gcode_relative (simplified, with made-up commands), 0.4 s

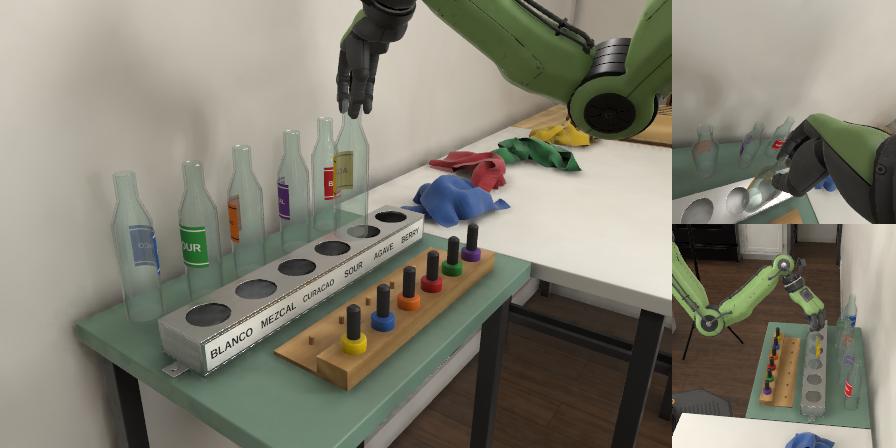R 543 -381 1082, 12 7 -99, 47 -88 0, 18, tips 15 29 124, 21 63 125, 4 63 125, -12 57 122. Base. Camera 330 396 1237, 27 -88 -38, -96 -29 -1

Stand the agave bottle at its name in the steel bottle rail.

G91 G1 X-4.7 Y-44.0 Z-7.1 A0.4 B0.0 C-9.4 S3.4
